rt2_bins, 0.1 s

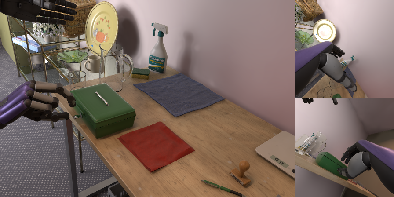R 746 69 71, 92 3 -40, 40 2 92, 38, tips 26 50 217, 41 114 219, 11 114 219, -17 70 115, -38 69 102. L 757 434 357, 88 -45 -11, -43 -88 21, 168, tips 26 18 216, 37 -182 218, 7 -183 219, -22 -184 213, -49 -181 180. Camera 777 -761 610, 28 81 -51, 96 -28 8

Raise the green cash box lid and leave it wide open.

0 131 130 129 128 129 127 198 128 128 128 128 128 128 128 128 128 128 128 128 128 127 129 128 128 128 128 128 128 0 128 128 128 128 128 128 128 128 128 128 128 128 128 128 128
